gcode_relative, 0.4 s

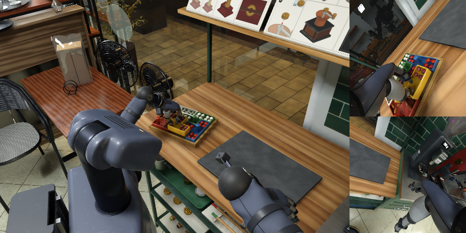R 405 -76 1090, 0 0 -100, 100 0 0, 96, tips 15 -12 123, 21 106 124, 4 106 125, -13 107 122, -28 104 102. L 364 604 922, 6 8 -99, -99 -11 -7, 7, tips 15 -35 124, 24 -58 125, 7 -58 126, -10 -43 56, -22 -42 51. Base. Camera 90 -433 1761, 21 77 -60, 95 -31 -7

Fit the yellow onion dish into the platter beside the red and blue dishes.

T2 G91 G1 X0.0 Y0.5 Z-19.4 A0.0 B0.0 C0.0 S0.0
